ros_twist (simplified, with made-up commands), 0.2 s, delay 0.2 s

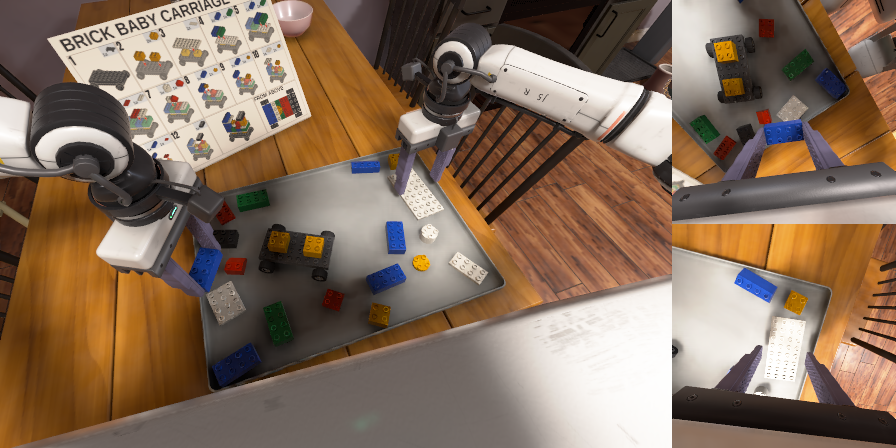R 505 -284 807, 0 0 -100, 18 -98 0, 76. L 381 131 863, 1 0 -100, -93 37 -1, 62. Base. Head -14 57. Camera 138 -17 1290, 53 -13 -84, -24 -97 0

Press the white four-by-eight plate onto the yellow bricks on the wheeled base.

right_twist: {linear: {x: 0.000, y: 0.000, z: 0.000}, angular: {x: 0.00, y: 0.00, z: 0.00}}
right_gripper: {position: 0.076}
left_twist: {linear: {x: -0.002, y: 0.002, z: 0.001}, angular: {x: 0.00, y: 0.00, z: 0.00}}
left_gripper: {position: 0.052}
cmd_vel: {linear: {x: 0.000, y: 0.000}, angular: {z: 0.00}}
head: {pan: 0.00, tilt: 0.00}
